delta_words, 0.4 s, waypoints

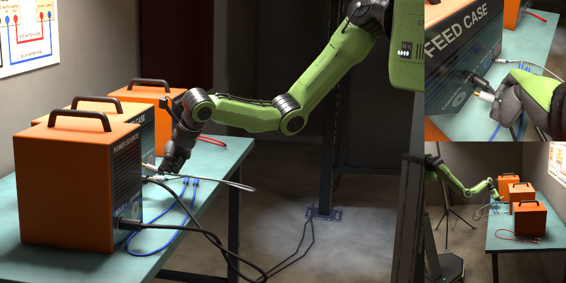R -131 511 1507, -47 80 -37, 3 43 90, 0, tips 16 36 106, 19 54 108, 6 45 62, -10 43 55. Base. Camera 588, 0 27 96, 100 -1 0

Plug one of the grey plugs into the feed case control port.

R left 22 down 23 near 33 tipnear 6 cw 14 tipright 6t502511495i502490494r500500500 B500500500
